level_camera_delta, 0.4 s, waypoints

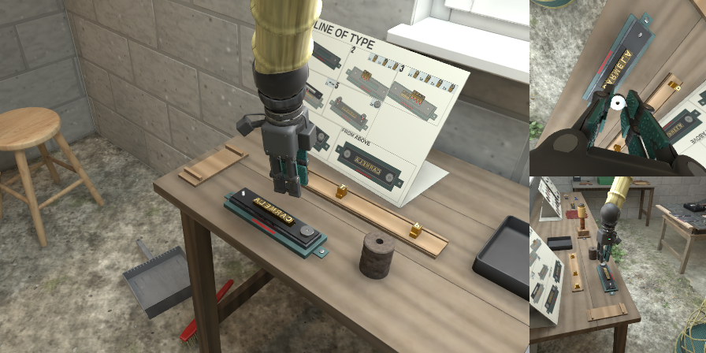R 51 539 694, 11 99 9, 43 -13 89, 22. Base. Camera 1416, 0 61 79, 100 0 0

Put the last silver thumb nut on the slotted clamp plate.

R428510545491436504478
